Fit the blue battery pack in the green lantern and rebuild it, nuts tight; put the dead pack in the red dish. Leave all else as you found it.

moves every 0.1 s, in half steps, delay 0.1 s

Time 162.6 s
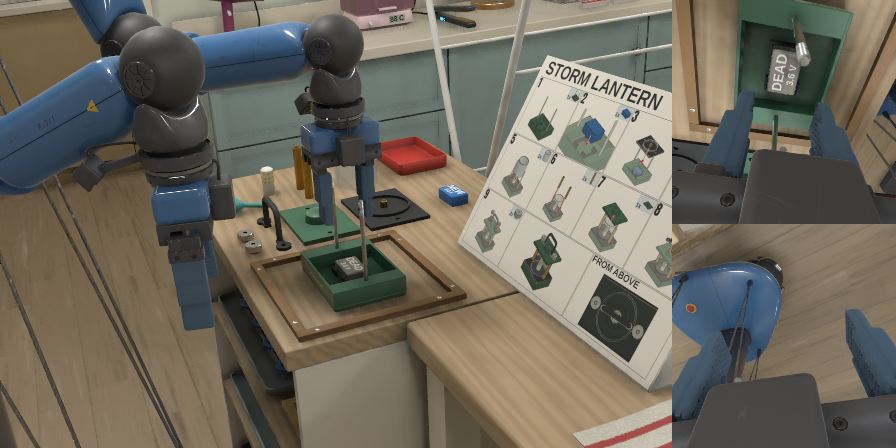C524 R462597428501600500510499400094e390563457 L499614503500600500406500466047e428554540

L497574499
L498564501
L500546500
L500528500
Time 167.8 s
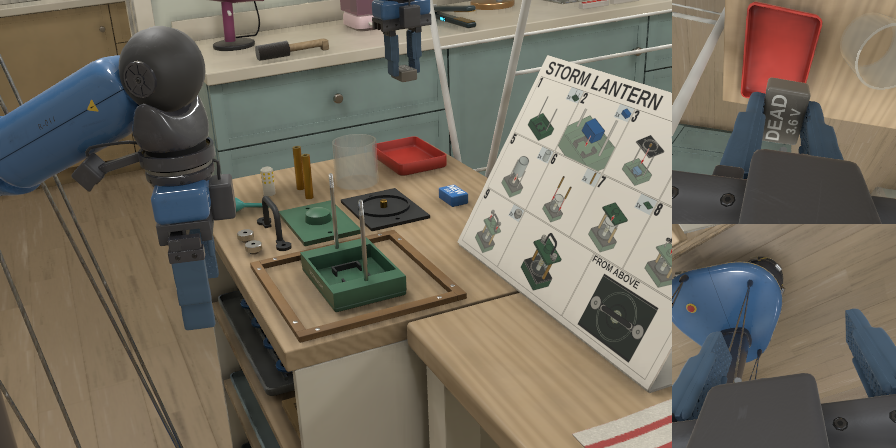C524 R462597429501600500510499400094e390563457 L529590621500600500406500465031e456530589

L499496503
hold
hold
L500500500
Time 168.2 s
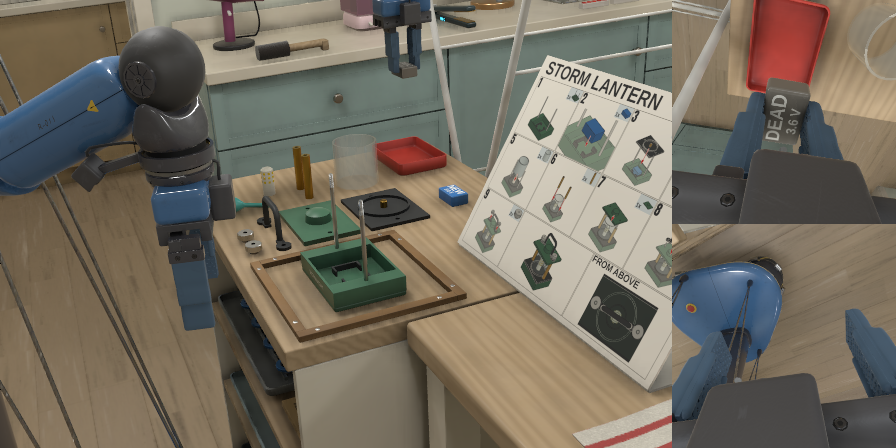C524 R462597428501600500510499400094e390563457 L529589623500600500406500465031e456529590

R500506500e500508500 L500508500e500508500
R500520500e500520500 L500518500e500520500
R500534500e500534500 L500532500e500534500
R500544500e498540501 L500542500e500542500
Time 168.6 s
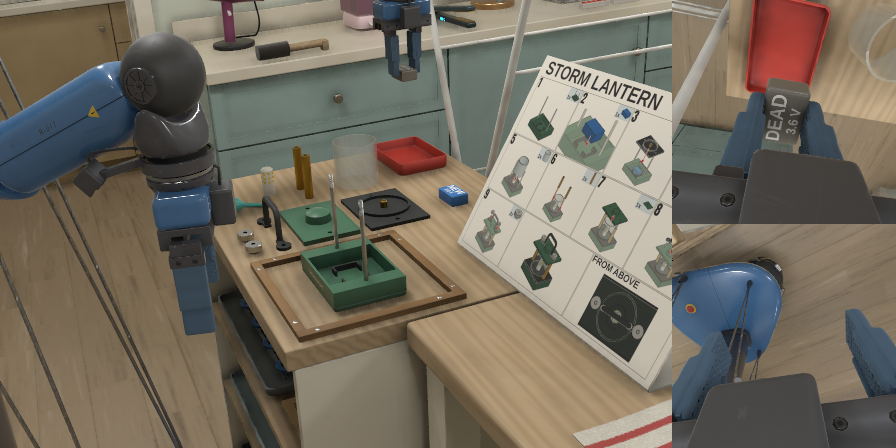C524 R462600429501600500510499400094e390567457 L529593623500600500406500465031e456533590

R500552500e497542502 L500552500e500542500
R500546500e498540501 L500546500e500540500
R498540501e500540500 L500538500e500540500
R499540498e500540500 L500540500e500540500
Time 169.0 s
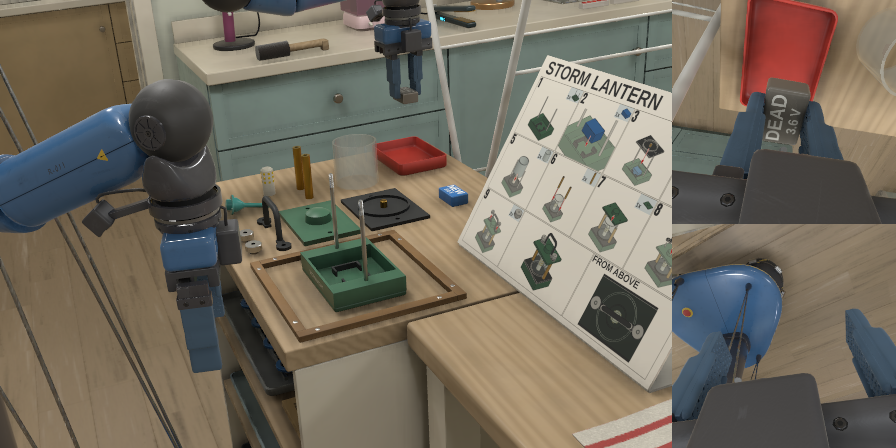C524 R462611429501600500510499400094e390577457 L529603623500600500406500465031e456543590

R499540498e500540500 L500540500e500542500
R500540500e500540500 L500538500e500542500
R500540500e500540500 L499538498e500542500
R500538500e500540500 L499538498e500542500
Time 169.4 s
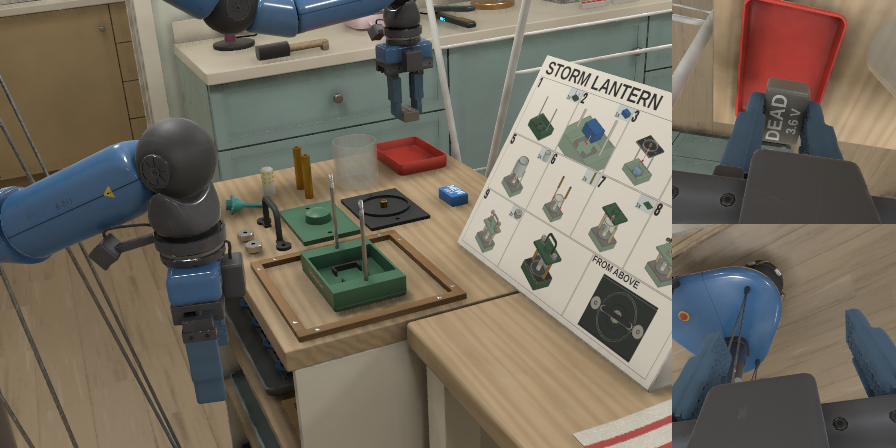C524 R462620429501600500510499400094e390586457 L529613623500600500406500465031e456552590

R500538500e500540500 L500538500e500542500
R500534500e502540499 L498534501e500542500
R498526501e503540498 L498524501e500540500
R500512500e502524499 L500512500e500524500
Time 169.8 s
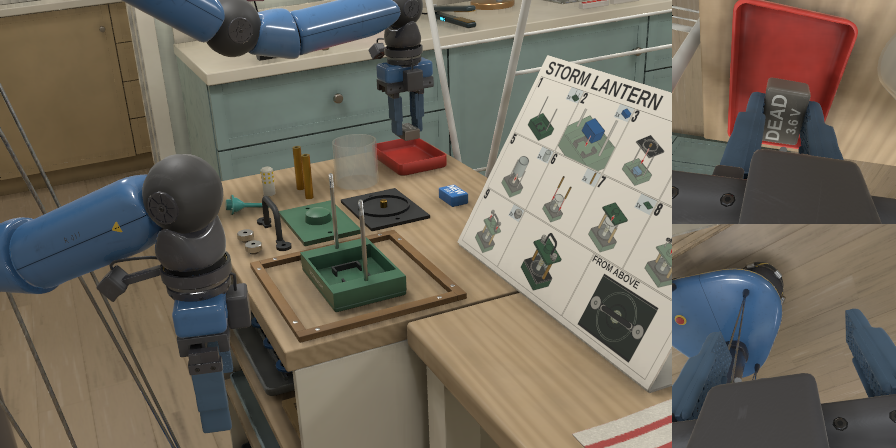C524 R462628429501600500510499400094e390595457 L529621623500600500406500465031e456561590

hold
R499500498
hold
hold
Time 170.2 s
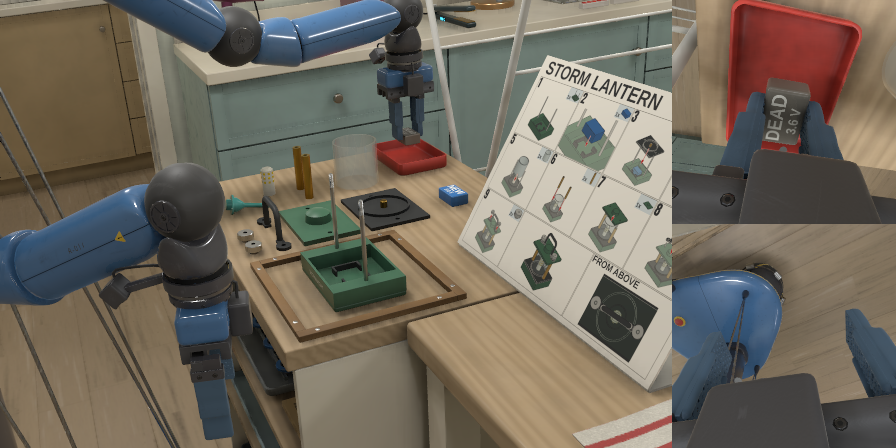C524 R462629428501600500510499400094e391596457 L529622623500600500406500465031e456562590

L500514500
L500530500
L500536500
L500536500
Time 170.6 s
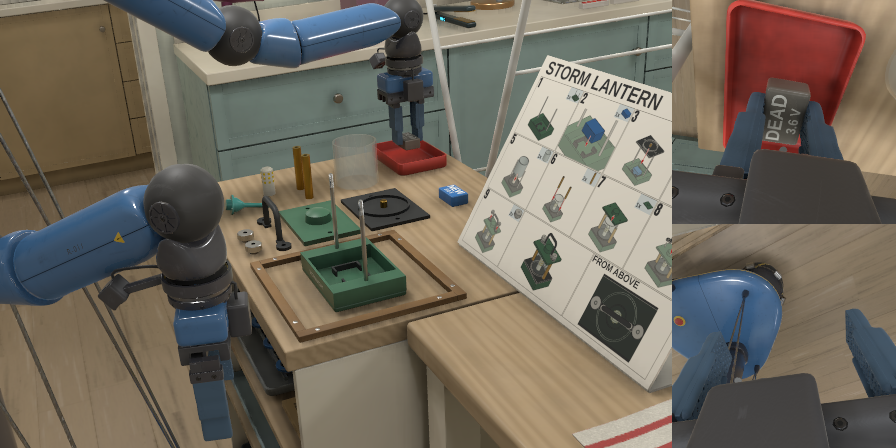C524 R462629428501600500510499400094e391596457 L529626623500600500406500465031e456561590

L500526500
L500514500500500500513
hold
L498502501
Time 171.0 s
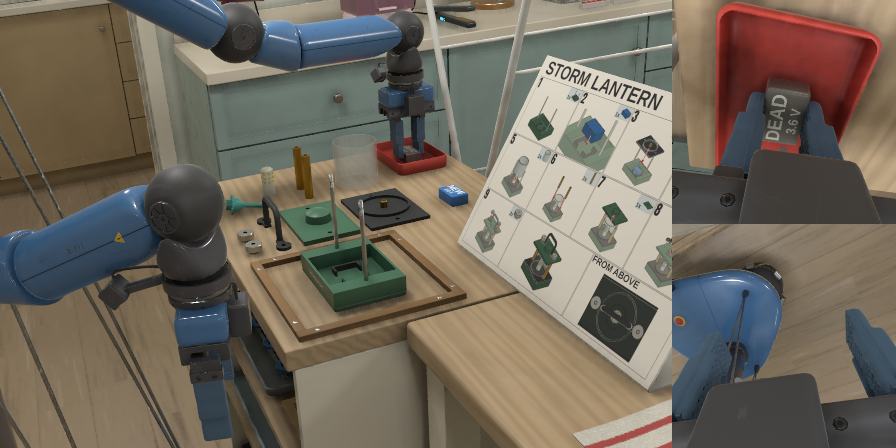C524 R462629428501600500510499400094e391596457 L529631623500600500406499465031e457560590

hold
hold
hold
hold
hold
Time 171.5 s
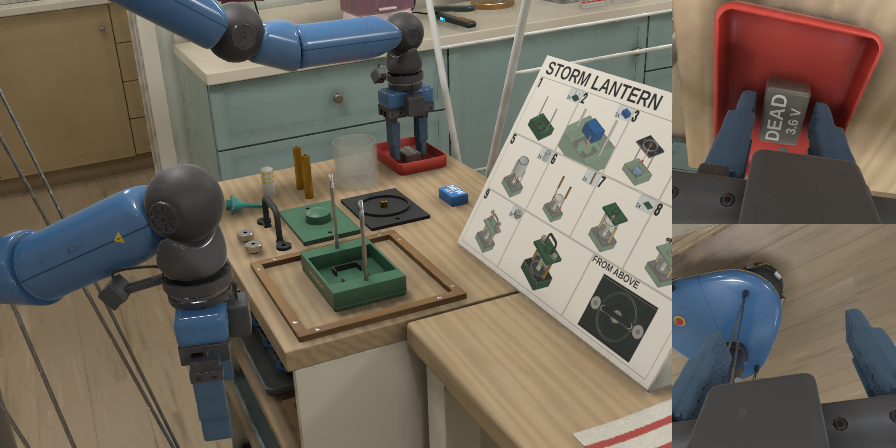C524 R462629428501600500510499400094e391596457 L529631623500600500406499465044e457560590

L499486498
L501470494
L508460476
L513460452500500500504
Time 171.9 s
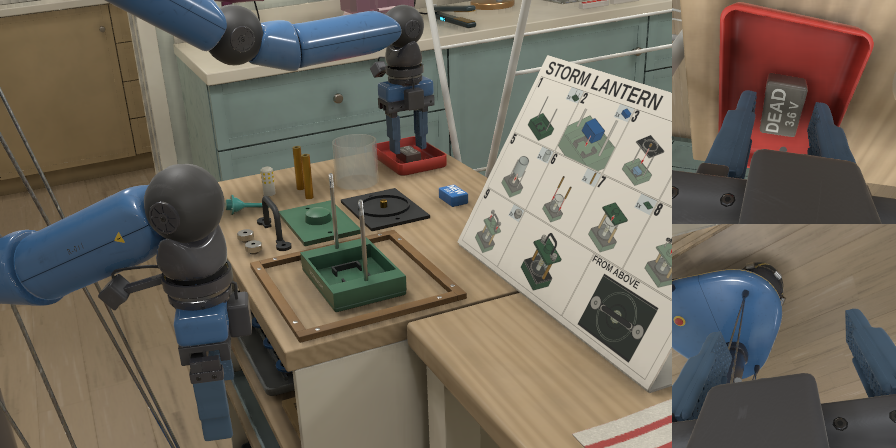C524 R462629429501600500510499400094e391596457 L529627622500600500406500465044e457561590

L520474426
L526492407
L528502399
L528502399
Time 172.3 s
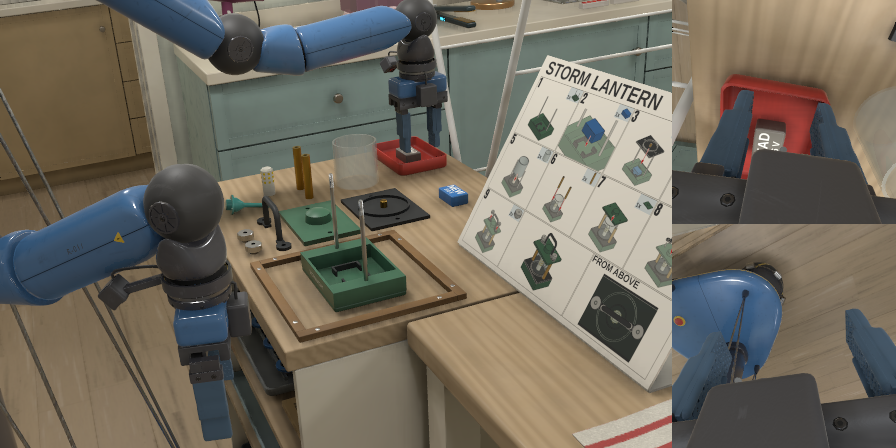C524 R462629428501600500510499400094e391596457 L535623601500600500406500465048e458564579

L529502400
L527502402
L525502405
L524500414
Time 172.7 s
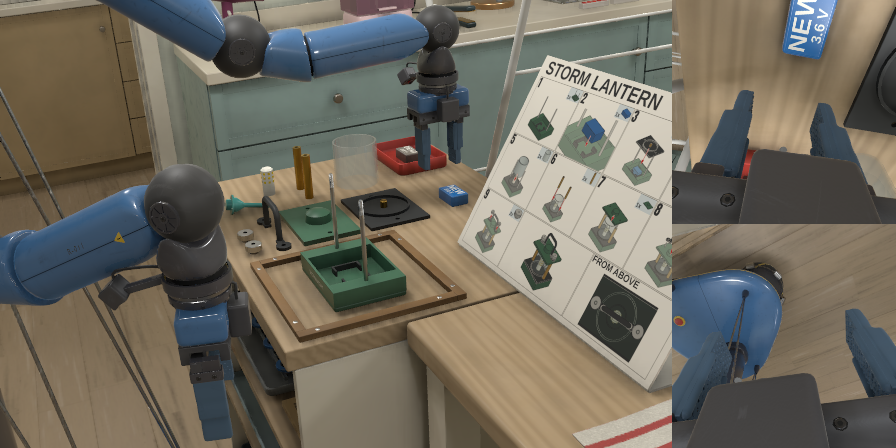C524 R462629428501600499510499400094e391596457 L540623582499600500406499465048e461562572

L519500436501502497500
L512500461
L505500482500500500500
hold
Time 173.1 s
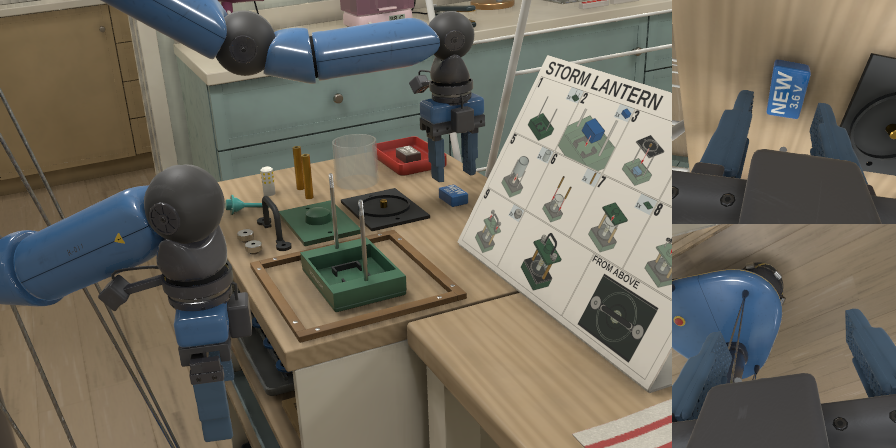C524 R462629428501600500510499400094e391596457 L544623570500600501406500465048e464560564

hold
hold
L498506501
L497514499
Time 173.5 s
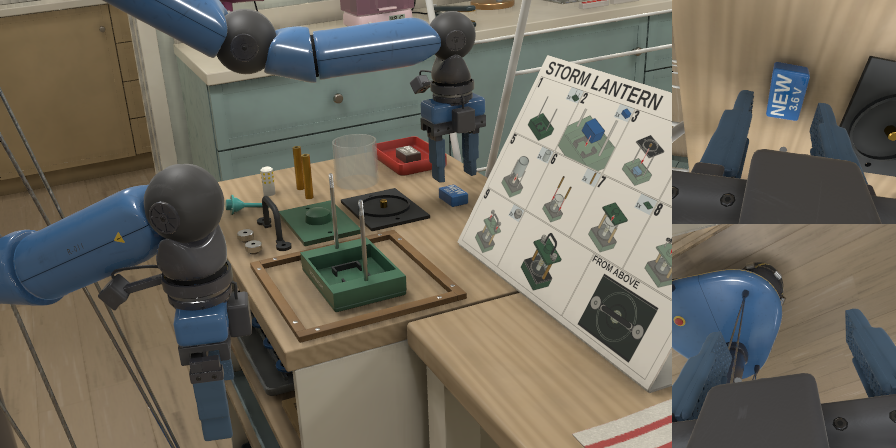C524 R462629428501600500510499400094e391596457 L544624570500600500406500465048e464559564

L497524499498498501500
L497528499
L497524499
L499520498
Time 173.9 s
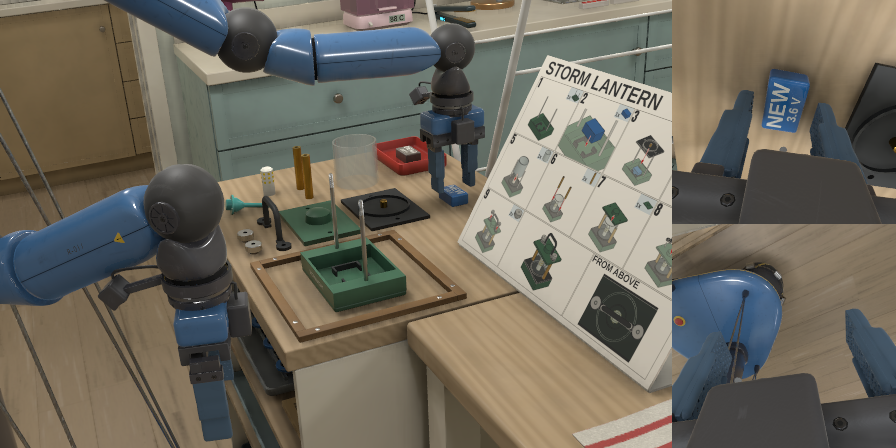C524 R462629428501600500510499400094e391596457 L543630570499600500406499465048e464559565

L500514500
L500508500
L500504500
hold
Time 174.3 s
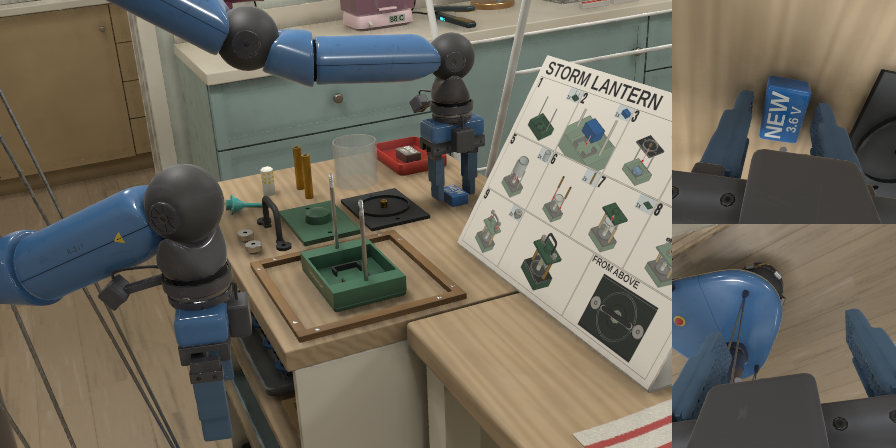C524 R462629428501600500510499400094e391596457 L543632570500600500406500465048e465558565

hold
L500500500500500500472
hold
hold
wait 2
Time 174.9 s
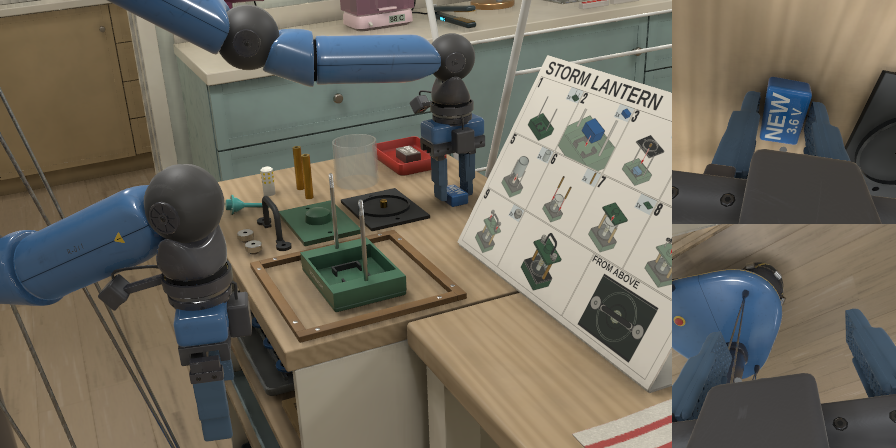C524 R462629428501600500510499400094e391596457 L543632570500600500406500465031e465558565

hold
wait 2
L497490499
L497478499
L500462500
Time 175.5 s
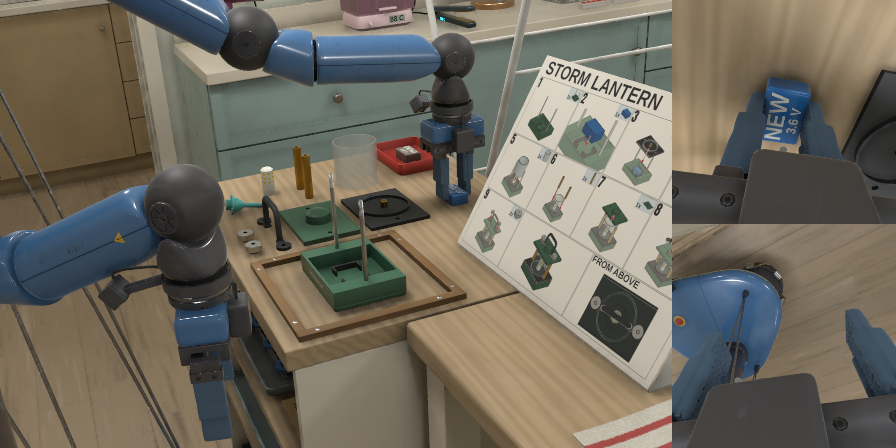C524 R462629428501600500510499400094e391596457 L543631569500600500406500465031e464559565

L500450500
L500458500
L500472500
L500486500
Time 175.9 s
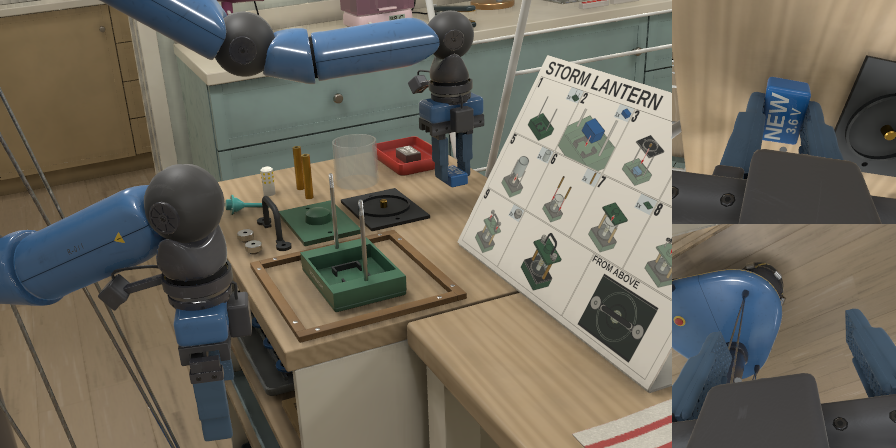C524 R462629428501600500510499400094e391596457 L543622569500600500406500465031e464560565

hold
hold
L500498500
hold
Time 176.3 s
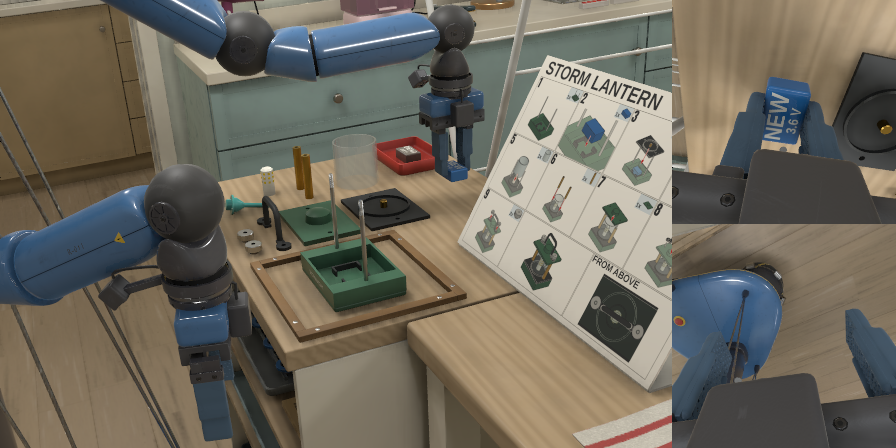C524 R462629428501600500510499400094e391596457 L543621570500600500406500465031e464560565

R500492500e500492500 L500490500e497496499
R500480500e500480500 L500478500e497482499
R498466501e500466500 L498466501e497468499
R498454501e500460500 L498454501e497462499
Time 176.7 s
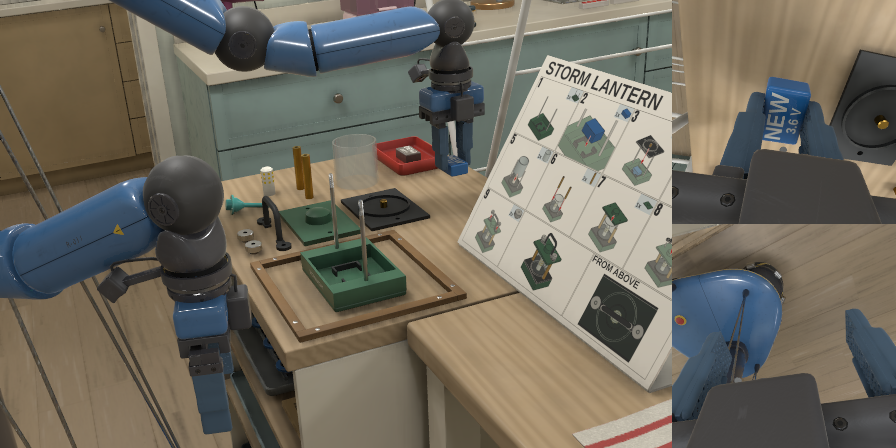C524 R462625429501600500510499400094e391592457 L543616570500600500406500465031e463556565

R497448499e503460498 L499448498e499460498
R499454498e502462499 L499454498e499462498
R500460500e502462499 L500460500e500462500
R500466500e500462500 L500464500e500462500
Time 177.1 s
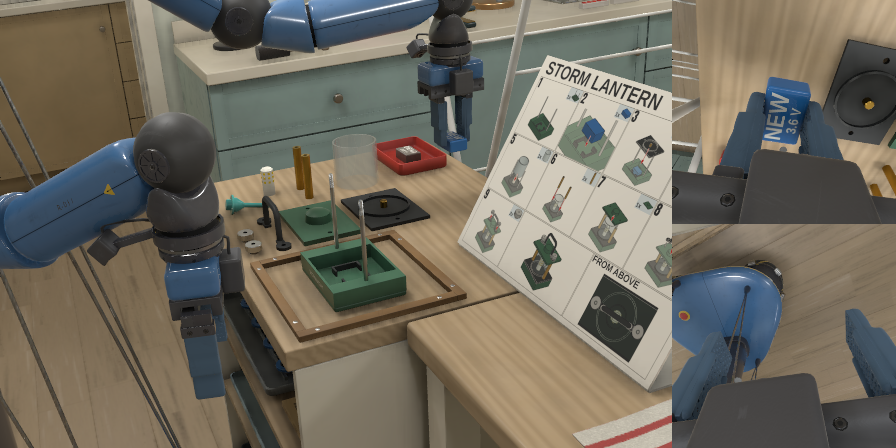C524 R462615428501600500510499400094e391583457 L543606569500600500406500465031e463548564

R500464500e500462500 L500464500e500462500
R500462500e500462500 L500462500e497464499
R500462500e500462500 L498462501e497464499
R500462500e500460500 L498460501e497462499
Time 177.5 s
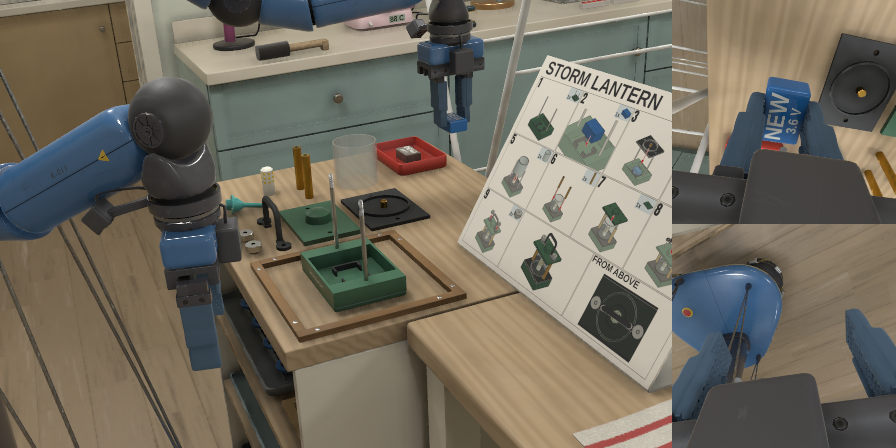C524 R462606428501600500510499400094e391575456 L543598570500600500406500465031e463539564

R500462500e498460501 L500460500e500460500
R500462500e498460501 L500462500e500462500
R498468501e497460502 L500468500e499462498
R498478501e494464502 L500476500e499466498
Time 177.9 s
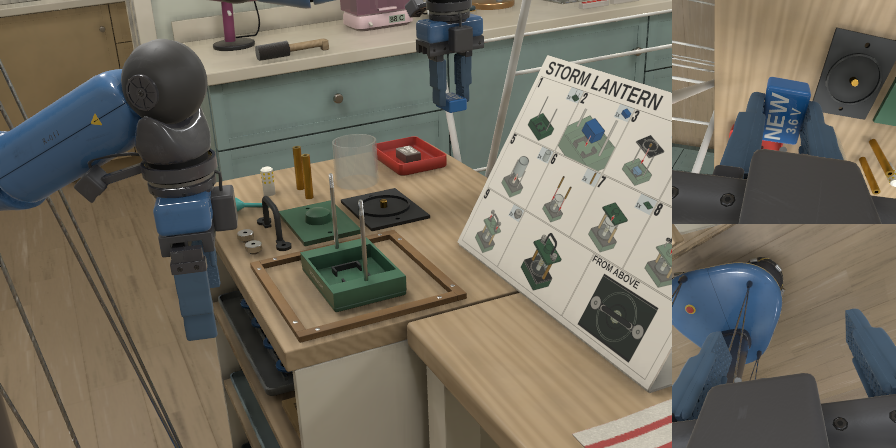C524 R462598429501600500510499400094e391566457 L543590570500600500406500465031e463530565

Re497482502 Le499482498
hold
hold
hold
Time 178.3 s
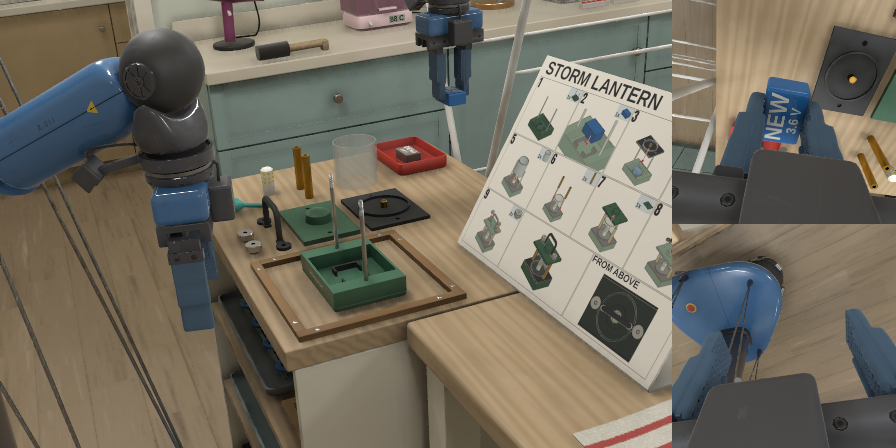C524 R462597429501600500510499400094e390564457 L543589570500600500406500465031e463528565

hold
L492500488
R499498498 L483504475
L468512454
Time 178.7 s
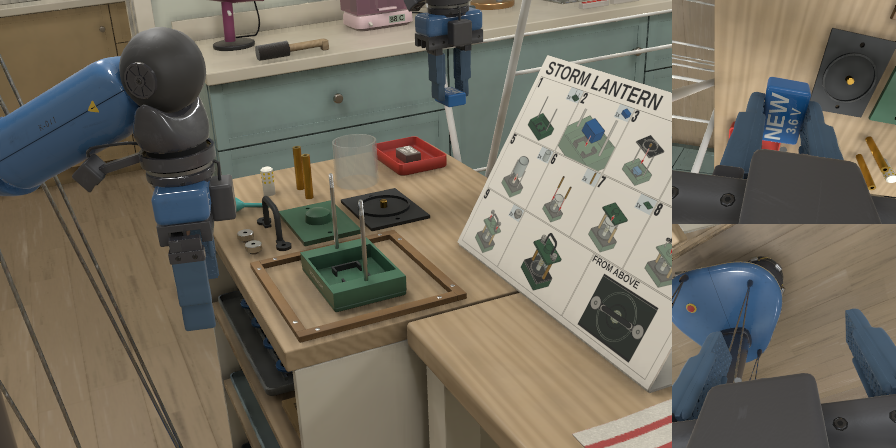C524 R462597429501600500510499400094e390564457 L541589567500600500406500465031e462531563

L456516436
L448520424
L448520420
L445520419
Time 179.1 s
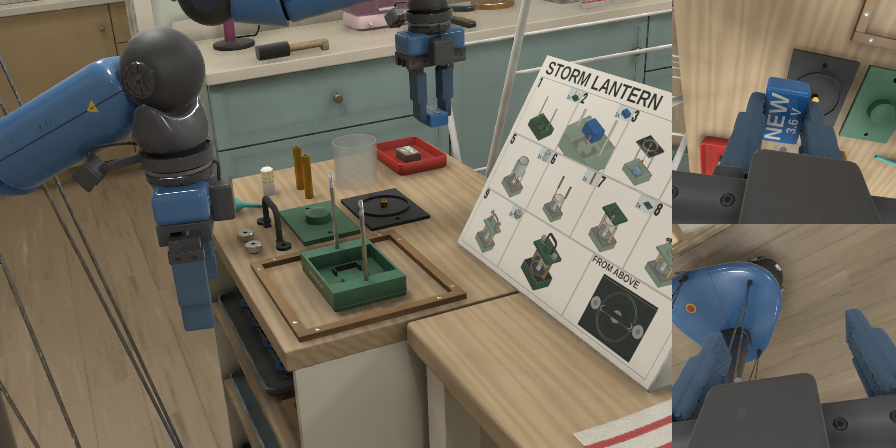C524 R462597428501600500510499400094e391564457 L531594551500600500406500465031e451541556

L445522419500502500500
L445522419
L446522418
L447522418
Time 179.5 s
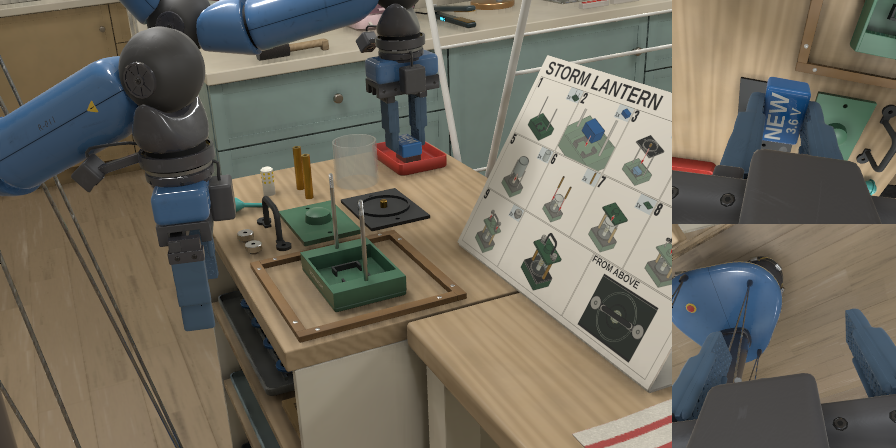C524 R462597428501600500510499400094e391564457 L519599533500600500406500465031e441549549

L445522419
L445522419
L448522420
L450520423
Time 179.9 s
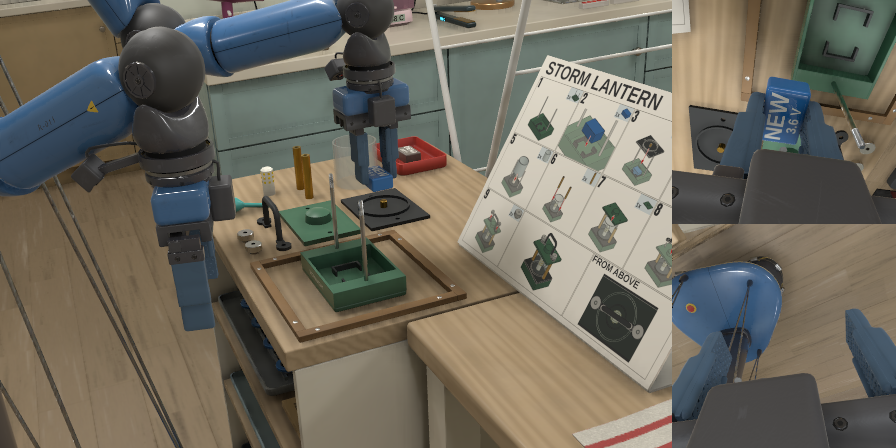C524 R462597428501600500510499400094e391564457 L507604515500600500406500465031e433553544

L453518431
L465512449500502500500
L480506470
L491504487
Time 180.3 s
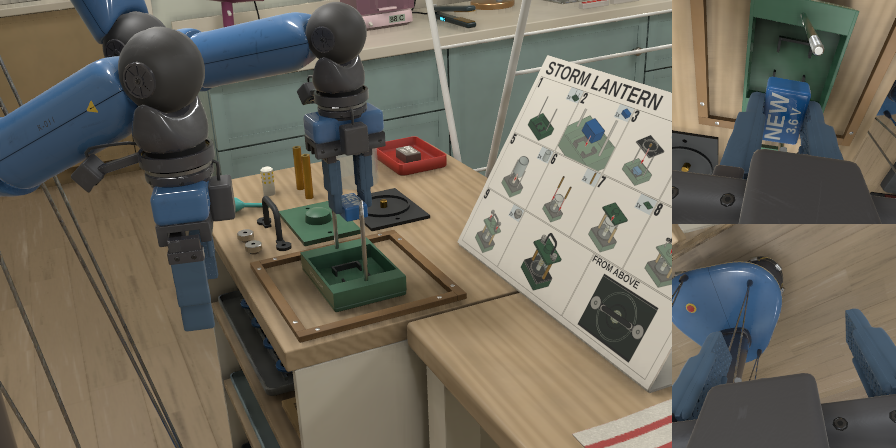C524 R462597428501600500510499400094e391564457 L499607503500600501406501466031e428554540

hold
hold
hold
L500508500
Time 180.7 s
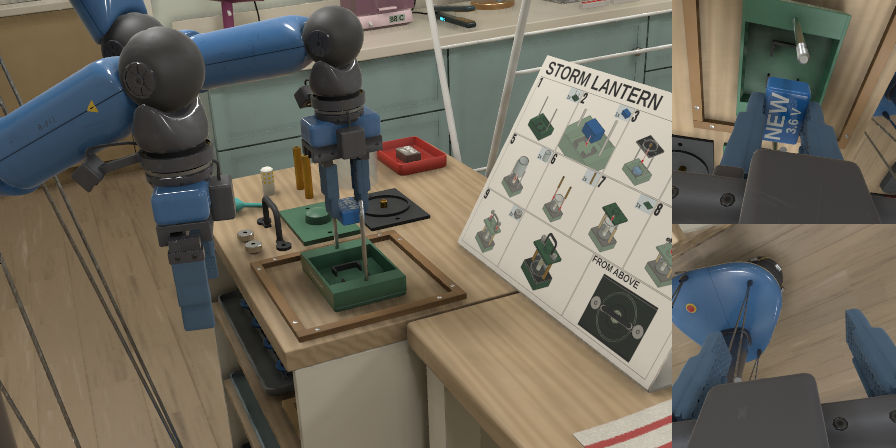C524 R462597428501600500510499400094e391564457 L499607503500600500406500466031e428554540

L497522499
L498540501
L500554500
L500560500
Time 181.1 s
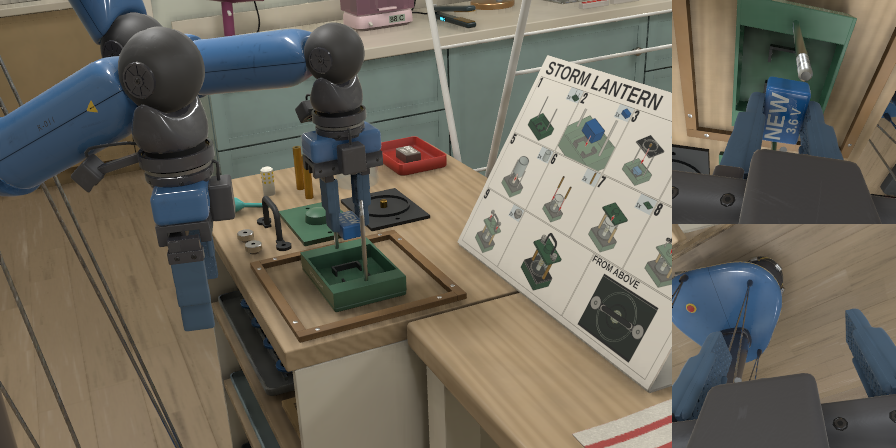C524 R462597428501600500510499400094e390564457 L499614503500600501406500466031e428554540

L500558500
L500544500
L500526500
L500510500
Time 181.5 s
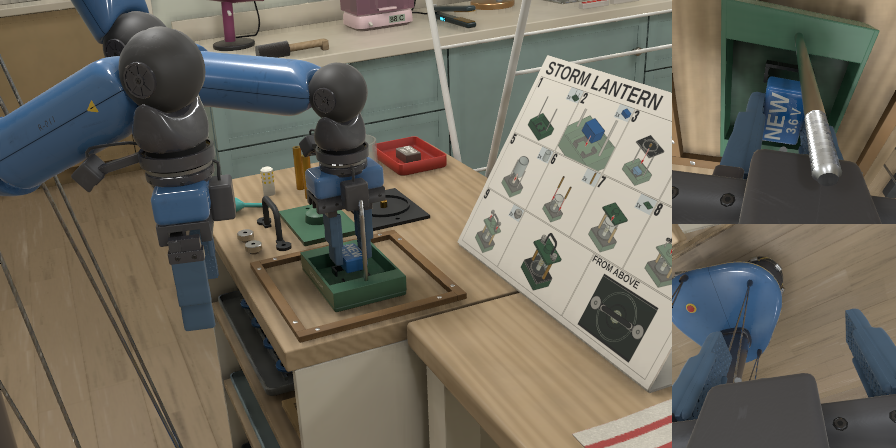C524 R462597428501600500510499400094e390564457 L499626503500600501406500466031e429553539

L500502500
hold
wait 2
L500502500
L500504500498498501500
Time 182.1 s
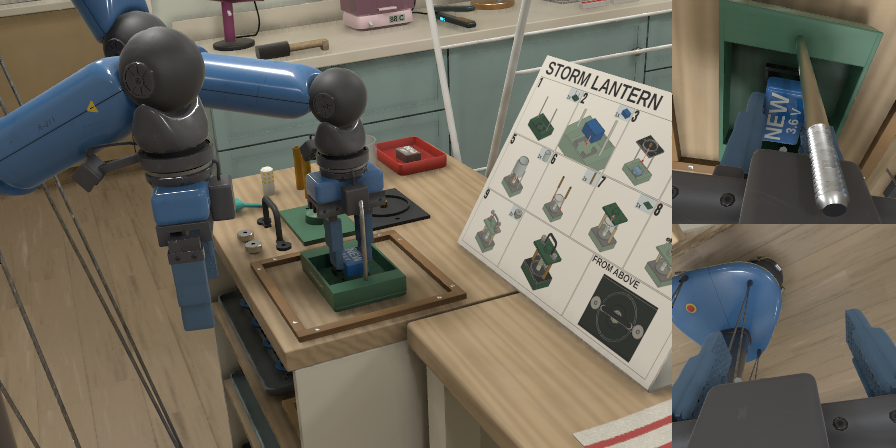C524 R462597428501600500510499400094e391564457 L499627503500600501406500466031e429553539

L500506500
L498508501
L498508501
L500508500
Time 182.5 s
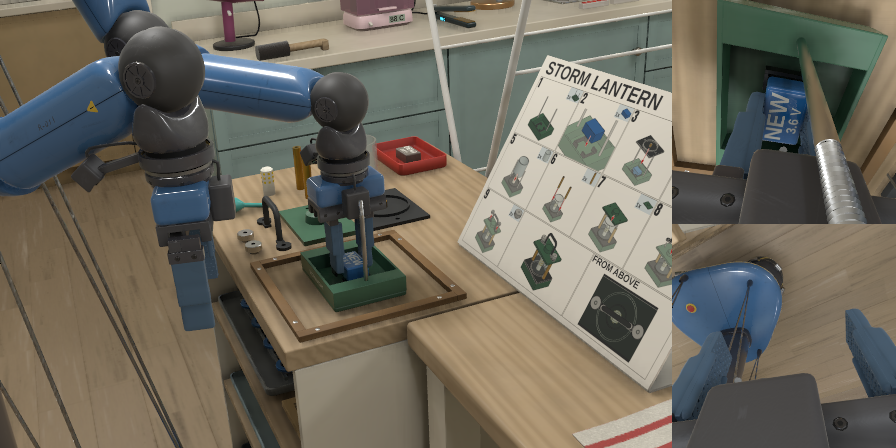C524 R462597428501600500510499400094e391564457 L499628503500600500406500465031e430553539

hold
hold
hold
L498502501
L498506501500500500517
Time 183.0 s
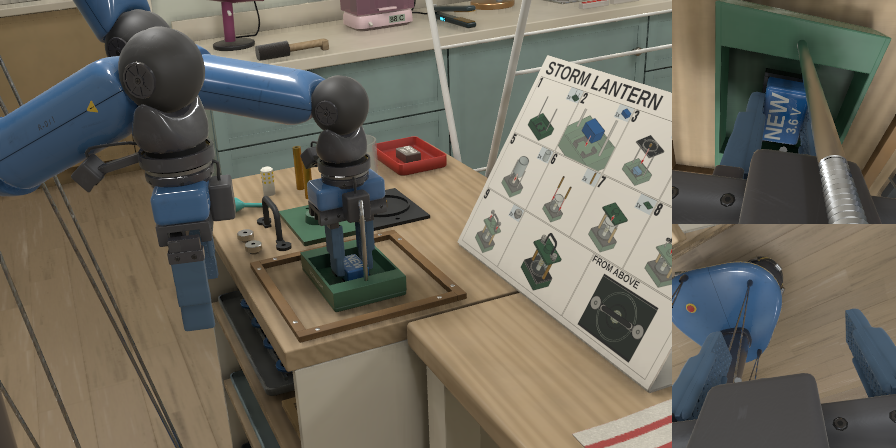C524 R462597428501600500510499400094e391564457 L499629503500600500406500465031e430553539

hold
hold
hold
hold
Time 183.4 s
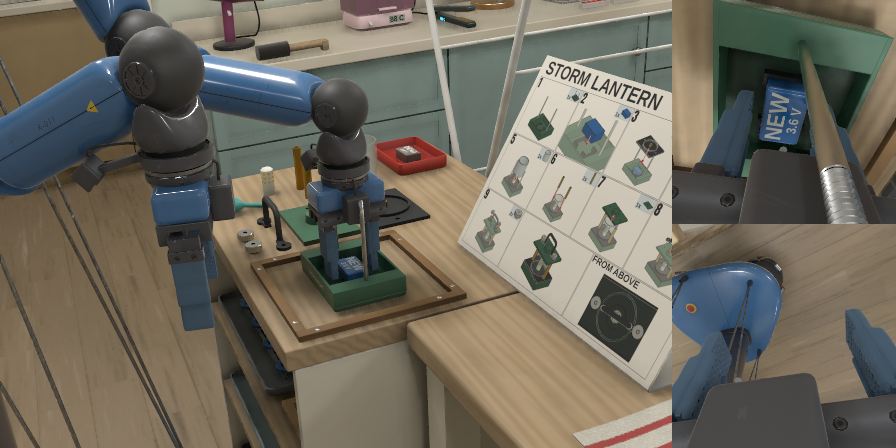C524 R462597428501600500510499400094e391564457 L499630503500600500406500465048e430553539

L500500500
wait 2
L500484500
L501468502
L513450508
L527438518500500500480
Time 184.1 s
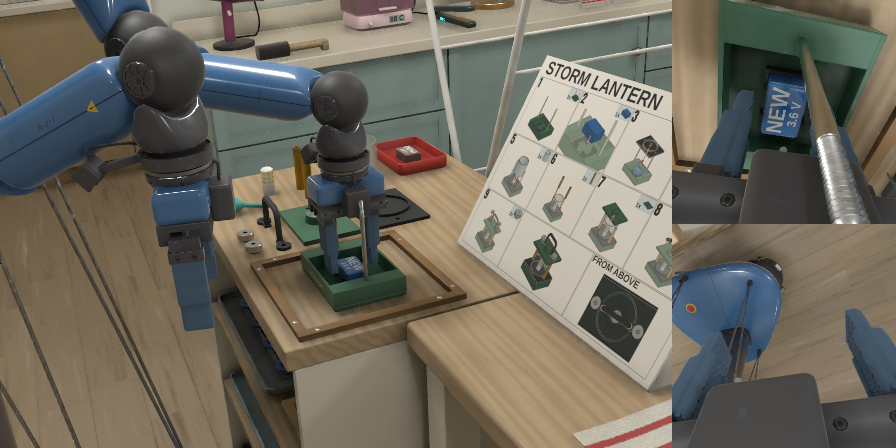C524 R462597428501600500510499400094e391564457 L499625503500600500406500465048e430553540

L539440539
L544454562
L540476579
L531496588
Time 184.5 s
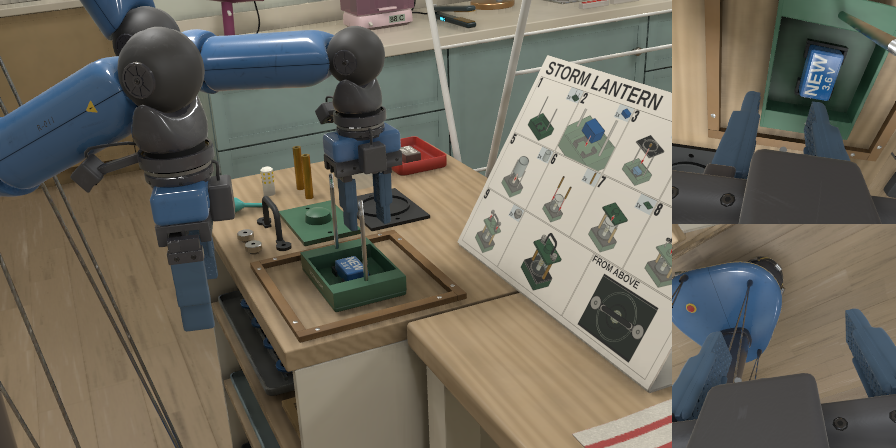C524 R462597428501600500510500400094e391564457 L508614513500600499406500465028e434552544

L521512592
L514520592
L510526593502500499500
L507528592
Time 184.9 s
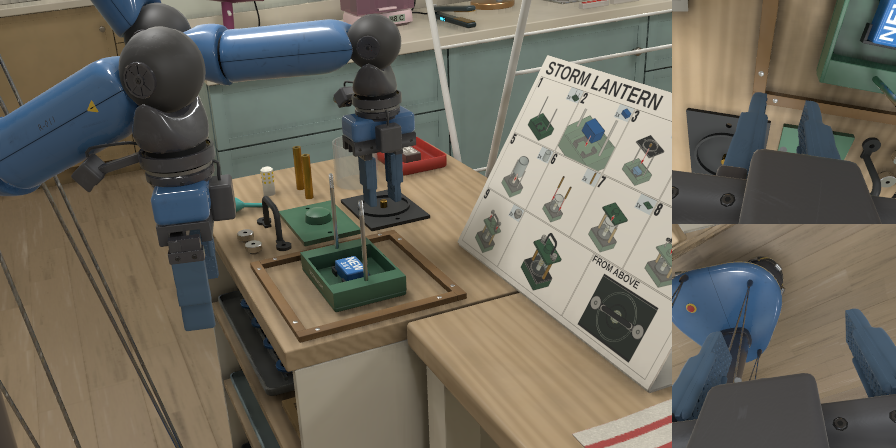C524 R462597428501600500510499400094e391564457 L512617534500600499406499465028e434553552

L504530591
L503528593
L501526587
L501524577
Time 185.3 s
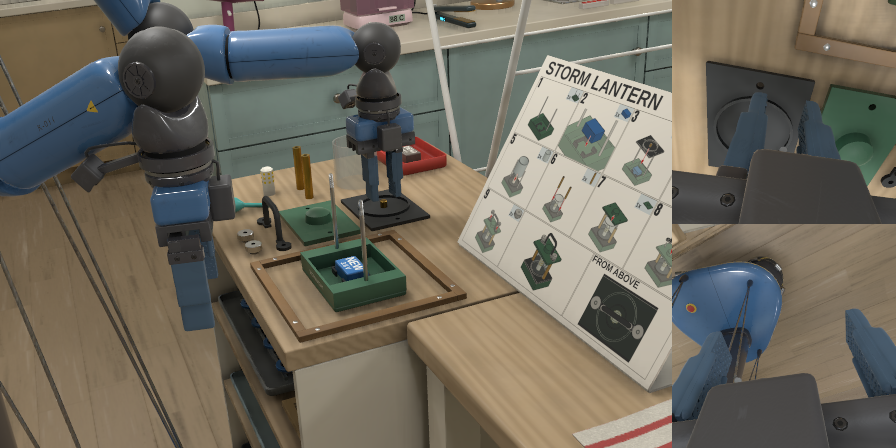C524 R462597428501600500510500400094e390564457 L513623552500600500406500465028e434553557

L499518556
L499510534
L501502516
hold
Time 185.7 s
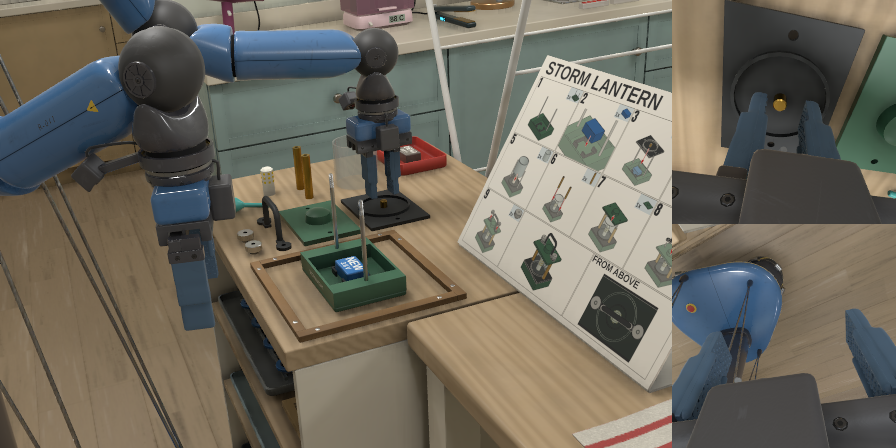C524 R462597429501600500510499400094e391564457 L513627565500600500406500465028e435553562

hold
L499500498
hold
hold
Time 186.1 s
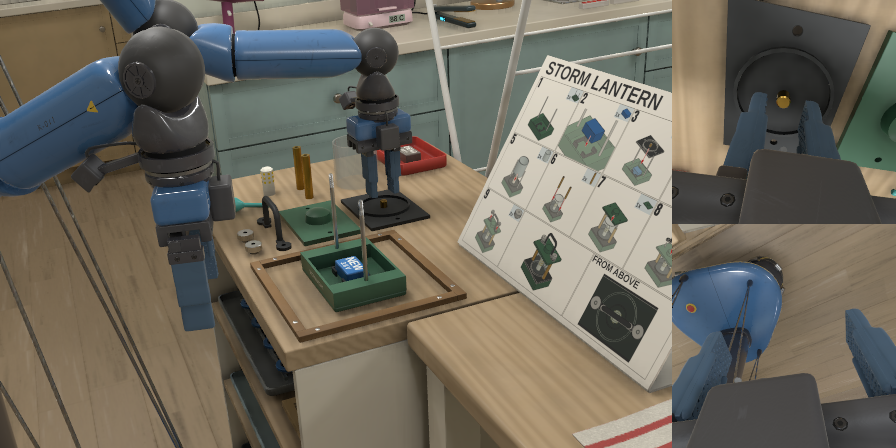C524 R462597428501600500510499400094e391564457 L513627565500600500406500465028e435553562

L500510500
L499518498
L499520498
L500518500
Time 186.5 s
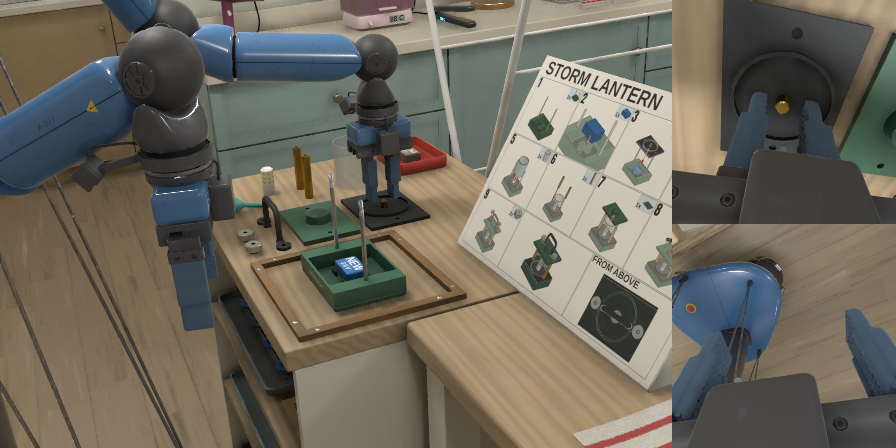C524 R462597428501600500510499400094e391564457 L513630565500600500406500465028e435553562

L500516500
L500512500
hold
hold
